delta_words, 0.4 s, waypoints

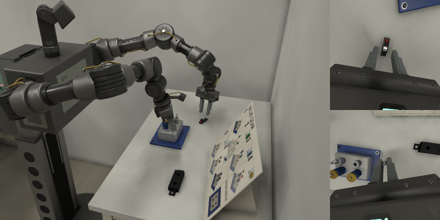R 35 689 1046, 34 94 2, 6 0 -100, 10. L 201 769 1313, -11 98 -13, -75 0 66, 32. Base. Camera 830, 0 50 87, 100 0 0

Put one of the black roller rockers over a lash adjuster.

R up 1 away 86 ccw 1 close 10 L right 0
